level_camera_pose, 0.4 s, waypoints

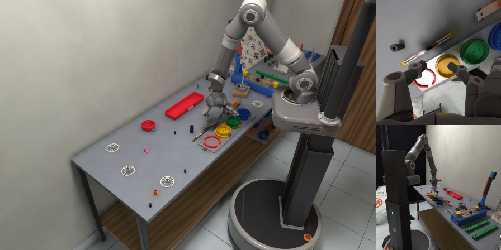R 157 1038 1373, 1 99 11, 96 -4 28, 50, tips 0 -40 176, 30 125 157, 0 33 178, -30 124 157. Base. Camera 1949, 0 62 78, 100 0 0
R539760593501599511596496528050t500500500i500500500m500500500r500500500 B500500500

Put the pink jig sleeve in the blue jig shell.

R513760582498599511580495560037t500510499i500498501m500492498r500499500
